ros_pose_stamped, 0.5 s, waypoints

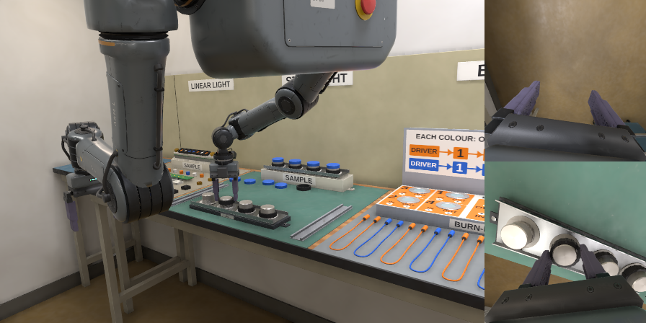R 598 -271 55, 0 1 -100, -73 -69 -1, 55. L 500 199 132, 0 0 -100, 0 100 0, 94. Base. Camera -436 466 450, 77 -61 -21, -63 -77 -6
right_pose: {position: {x: 0.5976, y: -0.2711, z: 0.0547}, orientation: {x: -0.919, y: 0.395, z: -0.001, w: 0.004}}
right_gripper: {position: 0.0555}
left_pose: {position: {x: 0.4999, y: 0.1995, z: 0.1321}, orientation: {x: 0.000, y: 1.000, z: 0.000, w: 0.000}}
left_gripper: {position: 0.0940}
base: {forward: 0.0000, left: 0.0000, turn_left: 0.000}

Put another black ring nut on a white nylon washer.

right_pose: {position: {x: 0.5976, y: -0.2711, z: 0.0497}, orientation: {x: -0.918, y: 0.396, z: -0.002, w: 0.004}}
right_gripper: {position: 0.0515}
left_pose: {position: {x: 0.4997, y: 0.2001, z: 0.1319}, orientation: {x: 0.000, y: 1.000, z: 0.001, w: -0.001}}
base: {forward: 0.0003, left: -0.0004, turn_left: 0.000}
